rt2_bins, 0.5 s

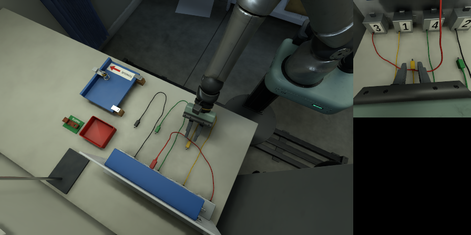R 489 -278 60, 74 5 -67, 7 -100 0, 26. Camera 645 -222 733, -28 -20 -94, -48 88 -5

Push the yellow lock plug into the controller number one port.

0 144 129 107 128 128 126 195
